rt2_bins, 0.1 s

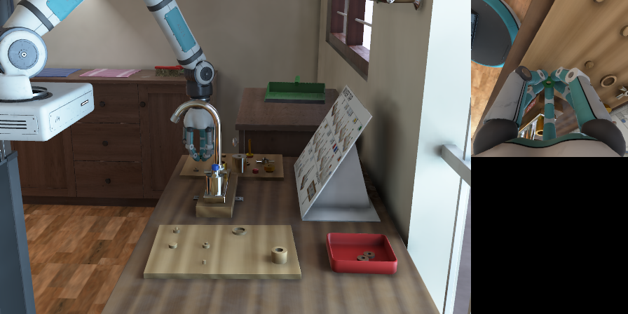R 441 339 859, 1 0 -100, 96 -28 1, 18, tips 0 -18 147, 16 -5 147, 9 13 146, -10 13 147, -18 -5 147. Base. Camera 678 -1242 1352, -8 95 -30, 100 8 0

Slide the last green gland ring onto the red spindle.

0 140 140 133 128 128 128 251 128 128 128 128 128 128 128 128 128 128 128 128 128 128 128 128 128 128
